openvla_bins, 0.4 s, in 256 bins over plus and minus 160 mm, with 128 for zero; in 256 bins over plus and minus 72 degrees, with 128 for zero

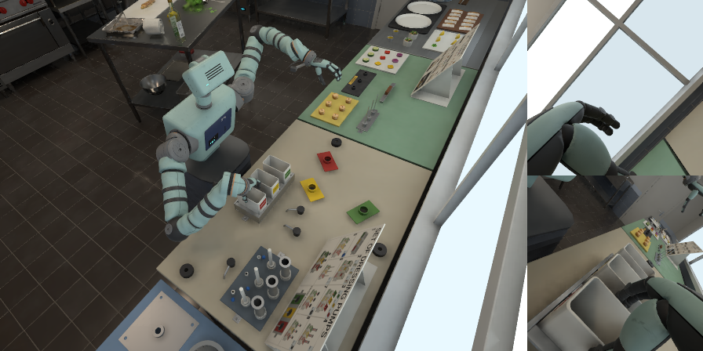R -49 74 1133, 8 65 76, 57 -65 49, 53, tips 13 7 104, 20 72 105, 6 72 105. L 289 -410 1247, 53 74 41, -65 5 76, 63, tips 13 -2 105, 20 -77 106, 6 -78 105. Base. Camera 1019, -7 -64 -77

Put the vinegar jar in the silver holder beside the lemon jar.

128 127 127 128 128 128 183 127 108 130 129 138 129 128 140 130 128 128 128 128 128 128 201 128 128 128 128 128 128 128 128 128 128 128 128
